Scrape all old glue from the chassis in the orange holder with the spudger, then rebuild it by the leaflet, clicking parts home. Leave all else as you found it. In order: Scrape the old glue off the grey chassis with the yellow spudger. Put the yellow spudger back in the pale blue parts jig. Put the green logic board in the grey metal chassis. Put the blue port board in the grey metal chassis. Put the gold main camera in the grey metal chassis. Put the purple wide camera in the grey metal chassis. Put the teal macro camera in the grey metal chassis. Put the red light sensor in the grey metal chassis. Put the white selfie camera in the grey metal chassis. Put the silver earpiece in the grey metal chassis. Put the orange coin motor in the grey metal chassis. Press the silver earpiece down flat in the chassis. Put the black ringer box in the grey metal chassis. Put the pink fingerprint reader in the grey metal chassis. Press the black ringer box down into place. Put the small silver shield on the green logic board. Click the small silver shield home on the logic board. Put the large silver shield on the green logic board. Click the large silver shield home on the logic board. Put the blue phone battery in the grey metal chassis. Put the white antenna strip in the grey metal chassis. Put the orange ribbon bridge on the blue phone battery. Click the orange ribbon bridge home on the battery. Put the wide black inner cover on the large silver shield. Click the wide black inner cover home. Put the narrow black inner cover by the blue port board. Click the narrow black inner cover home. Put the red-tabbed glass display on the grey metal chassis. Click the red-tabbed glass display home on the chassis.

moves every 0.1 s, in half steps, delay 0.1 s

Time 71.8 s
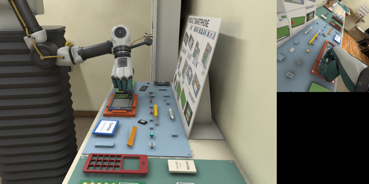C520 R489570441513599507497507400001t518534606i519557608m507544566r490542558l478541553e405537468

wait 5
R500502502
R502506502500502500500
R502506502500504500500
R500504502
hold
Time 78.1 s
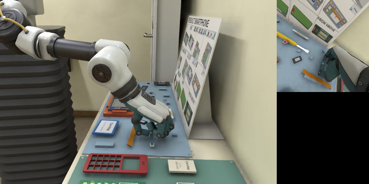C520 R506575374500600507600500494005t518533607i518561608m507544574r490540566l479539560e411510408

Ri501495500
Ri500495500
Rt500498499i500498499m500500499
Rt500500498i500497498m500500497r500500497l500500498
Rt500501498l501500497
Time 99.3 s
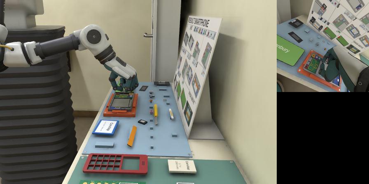C520 R482566441494599513600507495000t518535606i519556608m506545565r490542558l478541553e383531425

R487516549
R494522524500500502500
hold
R500502502
hold
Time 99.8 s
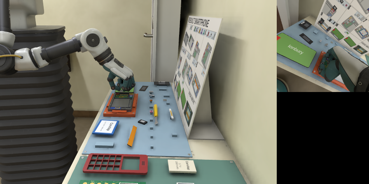C520 R481569447493599513600508495000t518535606i519556608m506545565r490542558l478541553e381536435

hold
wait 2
R502498502
R502500500
hold
hold
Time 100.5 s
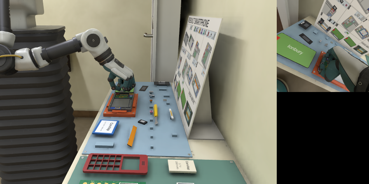C520 R481570447493599513600508496000t518535606i519556608m506545565r490542558l478541553e382536435

R500496502
hold
hold
hold
R500502502
R498506502
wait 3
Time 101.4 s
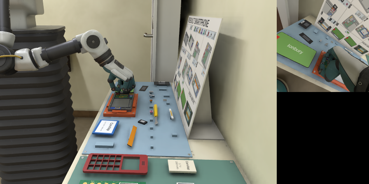C520 R481571447493599513600507496000t518535606i519556608m506545565r490542558l478541553e381536435

Rt500502499i500499500
Rt500501500i500499500
Rt500498500i500502500
Rt500495501i500504499
Rt500497500i499505500m500500501r500500501l500500501
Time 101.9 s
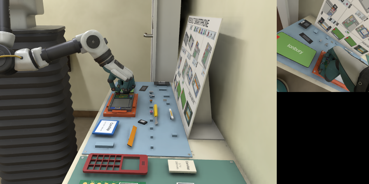C520 R481571447493599513600507495001t518534606i519557608m506545565r490542558l478541553e381536436

Rt500499500m500499505r500500503l501498503
Rm500500506r500500504l500499503
Rm500500506r500500504
Rm500499503l500500502
Rm500500502r500500502
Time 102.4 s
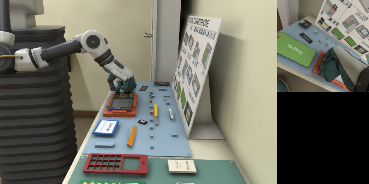C520 R481571447493599513600508495005t518532606i518561608m507544572r490541563l478540556e381536436

Rm500500502r500500502l500500502
R502490502
R504474504
R525468512498500498500t500496500i500504499r500499501l501500501
R556474525496502496500
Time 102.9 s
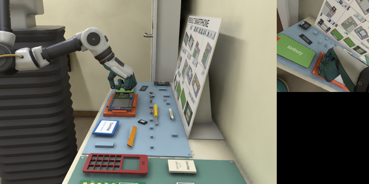C520 R483567448494599512600507495006t518532606i518562608m507544574r490541565l478540558e384536437

R582484535496502494500r500499501l501499501
R597492540494502492500
R592498536494502492500
R576502531494502494500
R554508523
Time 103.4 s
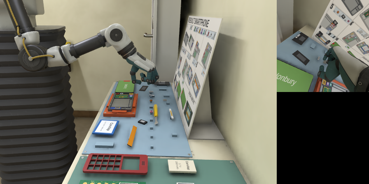C520 R506566457499600508600502493011t518529606i518565607m507544574r490540566l479539559e405537456

R527516512498500496500
R508514505
hold
R498498502
hold
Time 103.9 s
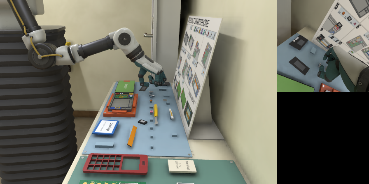C520 R510569458500600507600500493011t518529606i518565607m507544574r490540566l479539559e407536459

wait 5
R498496500
hold
R498496500
hold
hold
hold
R496506502500498500500
R494516502500496500500
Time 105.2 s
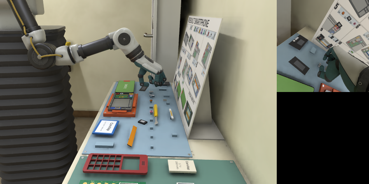C520 R510569458500600507600500494011t518529606i518565607m507544574r490540566l479539559e407537459

R496520502
R498518502
R498512502
R498506500
hold
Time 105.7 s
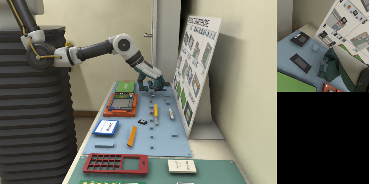C520 R509574458500600507600500495011t518529606i518565607m507544574r490540566l479539559e406537459

Rt500505500i500496501
R498498502
Ri500495500
Ri501495500
Rt500497500i500499500
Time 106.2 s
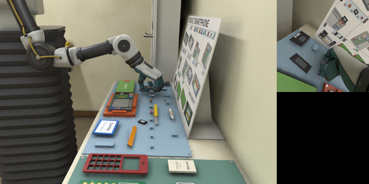C520 R509574458500600507600500495005t518533607i518561608m507544574r490540566l479539559e406537459

Rt500500498i500498498m500500499r500500499l500500499
Rt500502498i500498498m500500497r500500497l500500497
Rt500503499i501496498l501500497
Rm500500497r500500497
Rm500500497r500500497l501501498
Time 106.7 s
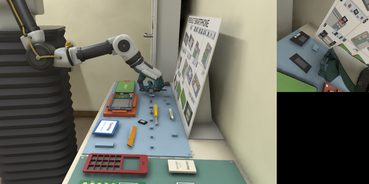C520 R509574458500600507600500495005t518532606i518560608m507544571r490540563l479539556e406537459

Rm500500497l500500498
R498494502m500500497r500501497l500500498
R498482502
R494468500m500500497l500501499
R473460488502500500500
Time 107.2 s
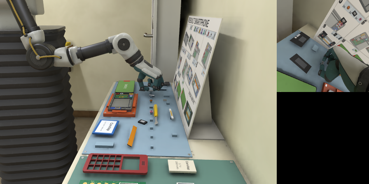C520 R509571458500600507600500495005t518532607i518560608m507544567r490541559l479540554e406537458

R444462475504500500500r500501499l500501499
R420474465506500500500
R409490462506500500500
R418500465506500502500
R436506474
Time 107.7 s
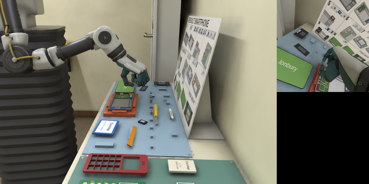C520 R491566450501599511600500495005t518532607i518560608m507544565r490542559l478541553e392538445

R463514484502500500500
R484518495
R496512500
hold
hold
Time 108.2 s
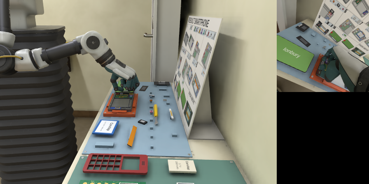C520 R484570447501599513600500495005t518532607i518560608m507544565r490542559l478541553e381536436

hold
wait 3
R502498504
hold
R500498502
hold
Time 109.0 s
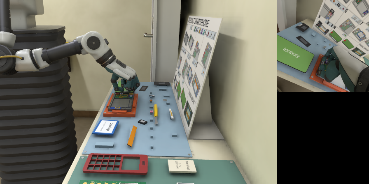C520 R485570447501599512600500495005t518532607i518560608m507544565r490542559l478541553e381536436

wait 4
R500500502500504500500
R500500502500508500500
R500502502500508500500
R500502502
R500500502500502500500t500503498i500497499m500501500
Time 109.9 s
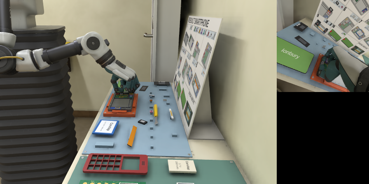C520 R485571447501599513600500490005t518532607i518560608m507544565r490542559l478541553e381537438

hold
R500498502
hold
hold
Rt500502499
Rt500501500i500499500
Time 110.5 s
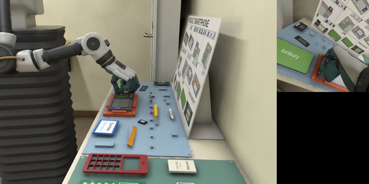C520 R485571447501599513599500490005t518532606i518560608m507545565r490542559l478541553e381537438

Rt500499500i500501500
Rt500496501i500504500
Rt500496500
Rt500498500i499504500m500499504r500500502l500499502
Rm500500506r500500504l501498503
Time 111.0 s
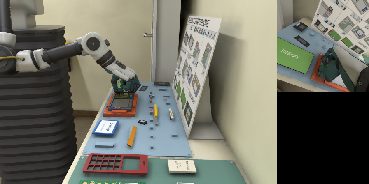C520 R485571447501599513599500490011t518529607i518564608m507544566r490542559l478541553e381537438

Ri500501500m500500506l501498503
Rm500500505r500500503l501499503
hold
Rr500500502l500500502
R500496502r500500502
R500484502l500500502
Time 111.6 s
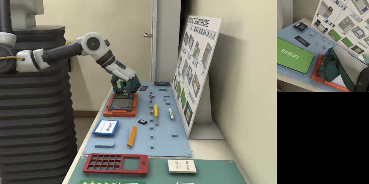C520 R485571447501599513599500490011t518529607i518565608m507544573r490541564l479539558e381537438

R508472497t500502500i500499500m500500501r500499502
R531470486498498500500t500503499i500497499m499500500r500499500l500501500
R556476472496496500500t500502500m500500501r500499501l500501500
R574486463494494500500t500501499m500500499r500500499
R580494461492494501500t500501500i500499500m500500501r500500501
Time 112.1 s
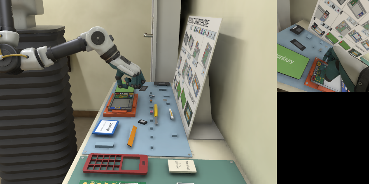C520 R493566442501599511600500492007t518531606i518563608m506544574r490540566l479539559e392535434

R572500465494496500500t500500499i500498499m500500499r500500499
R554504473496498500500t500499500i500500501m500500501r500500501
R531510484t500501499i500498499m500500499r500500499
R512512493498500498500t500500501i500500501m500500501r500500501
R502508500
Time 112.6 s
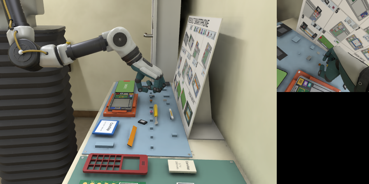C520 R507567435499600507600501495006t518532606i518562608m506544574r490540566l479539559e404532435

hold
hold
hold
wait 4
R498506504
R496516504500498500500
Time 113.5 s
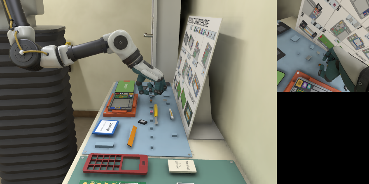C520 R508569434500600507600500495006t518532607i518562608m506544574r490540566l479540559e404532436

R496520502
R498518502
R500512502
R500506502
hold
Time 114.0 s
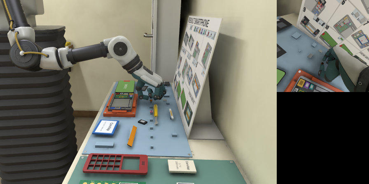C520 R508574435500600507600500495006t518532607i518562608m506544574r490540566l479540559e404533437

R498498502t500505500i501494500
hold
Ri501494500
Ri500494499
Rt500497499i500499499
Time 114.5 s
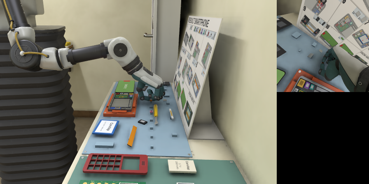C520 R508574435500600507600500495000t518536607i519557609m506544574r490540566l479540559e404533437

Rt500500498i500497498m500500498r500500498l500500499
Rt501502498m500500497r500500497l500500497
Ri501496499m500500497
Rt500503499m500500497r500500497l501501498
Rt500502499i501497499m500500497r500500497l501501498
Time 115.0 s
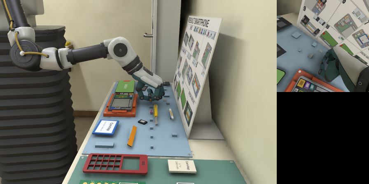C520 R508574435500600507600500495000t518534606i519555608m507544571r490540564l478540557e404533437

Rm500500497
R498494502r499501498l500500499
R498480502500498500500
R496464496500494500500
R472460476502478504500
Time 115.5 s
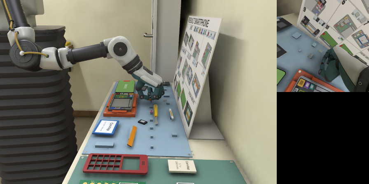C520 R508572435500600507600500497000t518534606i519554608m507544568r490541560l479540555e404532435

R447464453504462506500
R424476435504448508500
R415488429505442510500
R424498435505450510500
R439504450503464508500i500497498
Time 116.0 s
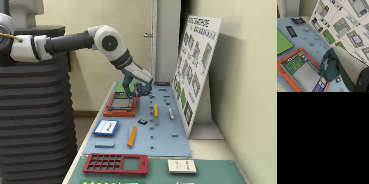C520 R491566420491599508593506535000t518534606i519554608m507544568r490541560l479540555e393513404

R462512470502480504500
R481518487
R494512496
R498504500
hold
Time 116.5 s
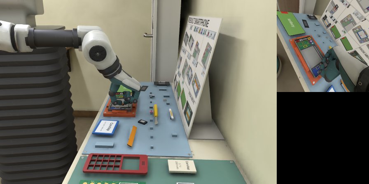C520 R484570414487599508588507547000t518534606i519554608m507544568r490541560l479540555e391508399

hold
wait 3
R500500502
R500502500
R500502500
R500502502
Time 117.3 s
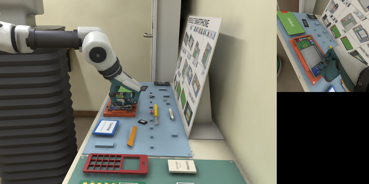C520 R484571414487599508588508547000t518534606i519554608m507544568r490541560l479540555e391509400

hold
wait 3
R500496504
hold
R500496502
hold
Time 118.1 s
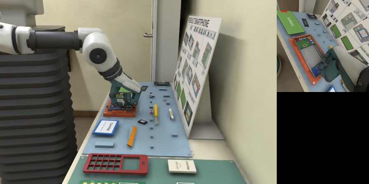C520 R485571414487599508588508547000t518534606i519554608m507544568r490541560l479540555e391510400

hold
Rt500501499i500499499
Rt501500500i500499500
Rt500498500i500502500
Rt500495501i500504500
Rt499497500i499506500m500500501r500500501l500500501
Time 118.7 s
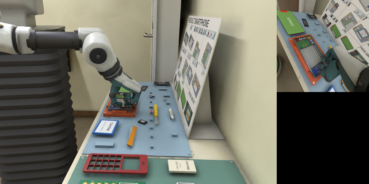C520 R485571414487599508588508547001t518533606i519555608m507544568r490541560l479540555e391510400

Rt499501500m500500502r500500502l500499502
Rm500500505r500499503l501499503
Rt500502500m500500502r500499503l501499503
Rm500500502r500500502l500500502
Rm500500502r500500502l500500502
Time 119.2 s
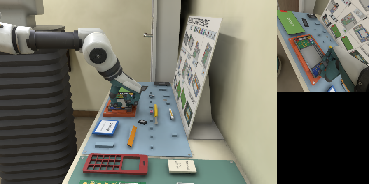C520 R485571414487599508588508547004t517533607i518561608m507543572r490540564l478539559e391510400

Rr500500502
R499496510498502500500
R497492522498506500500
R494492536496512500500
R491496551494520500500
R492498561492526501500
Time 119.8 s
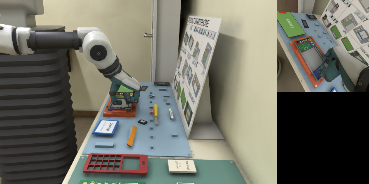C520 R484570419487599507591509541004t518533607i518561608m507543574r490540566l478539560e388513403

R492498563492530501500
R492498563492532501500
R492498563490534501500
R494496563490532501500
R494496561492528503500
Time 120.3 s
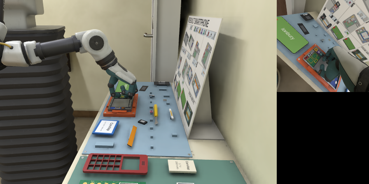C520 R482570436488599503599511512004t518533607i518561608m507543574r490540566l478539560e384531425

R493496553492524503500
R495500540494516502500
R498500526496508500500
R499504512
R498504502
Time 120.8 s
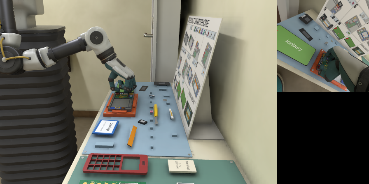C520 R480570446488599500599512496004t518533607i518561608m507543574r490540566l478539560e385538443

R500502500
R500502502
R500502504
R500502506
R501502508
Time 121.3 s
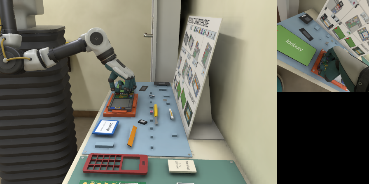C520 R480571446488599500599512496004t518533607i518560608m507543574r490540566l478539560e385539444

R500502506
hold
R498496506i500501501
R498490506
R506486504
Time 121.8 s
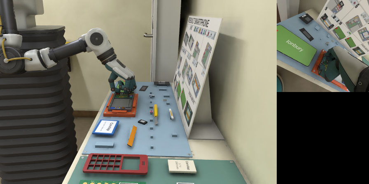C520 R480571447488599500599512496004t518533607i518560608m507543574r490540566l478539560e385539445

R516486501i500501500
R518490501
R510496501i500500499
hold
Ri500499500
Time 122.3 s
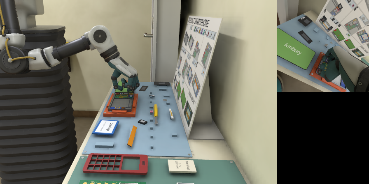C520 R483569447487599500599513496004t518533607i518561608m507543574r490540566l478539560e388539445

hold
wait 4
R500482498500502500500
R503468490500504500500t500494500i499506500
R513468459502512498500t500492500i499508500
R523480424502522496500
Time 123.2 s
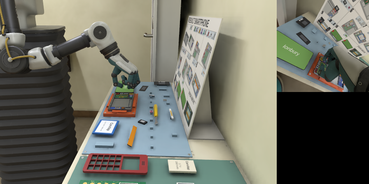C520 R484565445488599501599512494009t518530607i518564608m507543574r490540566l478539560e389538443

R528490402504532494500
R529496394503538492500
R531496392501542490500
R533496392499542490500
R533496394499540490500
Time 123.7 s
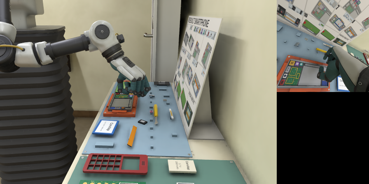C520 R493564415497600506591506459016t518525607i517568608m507543574r490540566l478539560e393526418

R530498402499536490500
R523510420497528492500
R516522441498520494500
R508528471500512498500
R502524494
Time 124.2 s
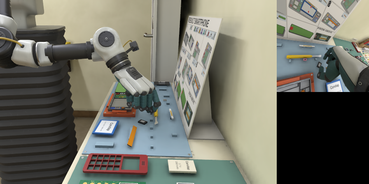C520 R499568396504600507579501439016t518525607i517568608m507543574r490540566l478539560e397523415

R498514502
hold
hold
hold
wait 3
R500506504498498498500
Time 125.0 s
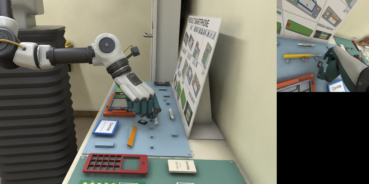C520 R499571396504600506579501439016t518525607i517568608m507543574r490540566l478539560e397524416

R500516504498496498500
R500520502
R500518502
R500512502
R498506502
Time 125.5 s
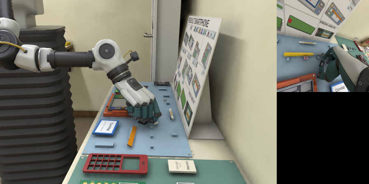C520 R500575396504600506580500440016t518525607i517568608m507543574r490540566l478539560e397526419

hold
Rt500505500i501495500
hold
Ri501495500
Rt500501500i500497500
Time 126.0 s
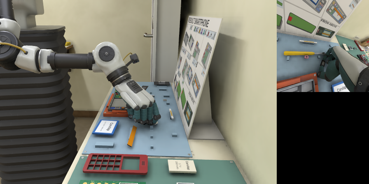C520 R499576396504600506580500440011t518529607i518565608m507543574r490540566l478539560e397526419

Rt500499499i500498499r500500499l500500499
Rt500501498i500497498m500500497r500500497l501500497
hold
Rt500504499i500496499m500500497r500500497
Rm500500497r500500497l500500498
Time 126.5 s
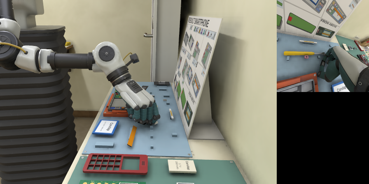C520 R499576396504600506580500440010t518529606i518564608m507543571r490540563l479539557e397526419

Rt500503499m500500497l500500498
Rm500500497r500500497l500500498
R500496500m500500497r500501498l501501498
R500482500500504500500
R498466502500510500500
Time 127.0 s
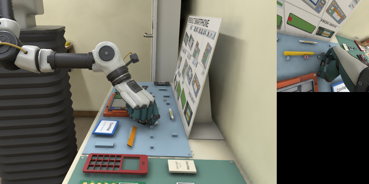C520 R499576396504600506580500440010t518529607i518564608m507544567r490540560l479540554e397525419

R495452510500530498500m500501499r500501499l500501499
R487452519502552498500
R480466533502566498500
R473482542502570498500
R469494548502572496500
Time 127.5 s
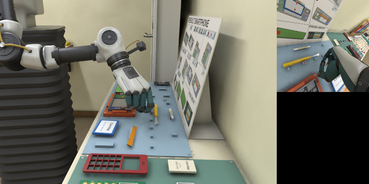C520 R496566400508600504550500413010t518529607i518564608m507544565r490541559l479541553e400530427

R469498548500568496500
R469502548500562498500
R473504542500550498500
R480514529500530500500
R489518517500512500500
